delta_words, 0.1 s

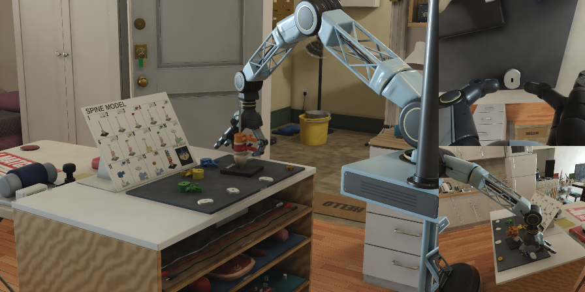R 105 603 2348, -1 100 2, -77 -2 64, 44, tips 0 -36 158, 30 125 156, 0 32 160, -30 124 157. Base. Camera 638, 0 24 97, 100 0 0

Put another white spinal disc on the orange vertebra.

R down 14 tipaway 0t500501499i500500500m500500499r500501499 B500500500
